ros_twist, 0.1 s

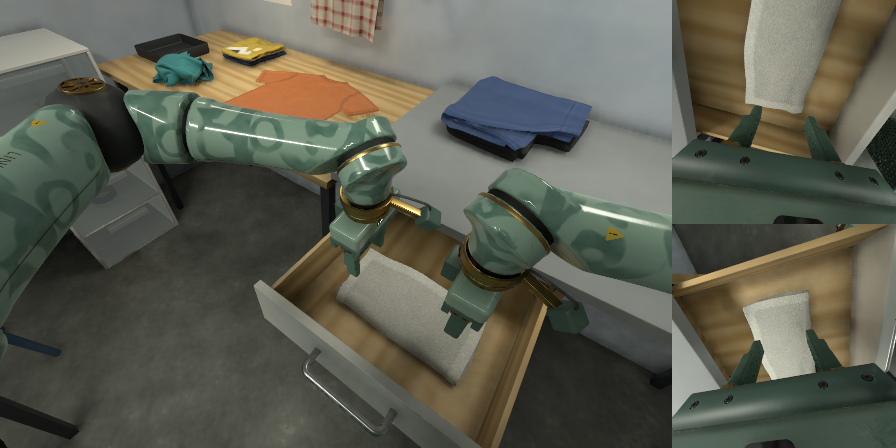R 477 -55 832, 12 -4 -99, -95 28 -13, 60. L 522 108 831, 12 -2 -99, -95 27 -12, 60. Base. Head 22 46. Camera 199 30 1244, 64 26 -72, 38 -93 0

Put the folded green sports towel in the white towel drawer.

right_twist: {linear: {x: 0.152, y: -0.064, z: 0.100}, angular: {x: 0.01, y: 0.00, z: 0.49}}
right_gripper: {position: 0.060}
left_twist: {linear: {x: 0.070, y: -0.048, z: 0.112}, angular: {x: -0.08, y: -0.03, z: 0.49}}
left_gripper: {position: 0.060}
cmd_vel: {linear: {x: 0.000, y: 0.000}, angular: {z: 0.00}}
head: {pan: 0.00, tilt: 0.00}
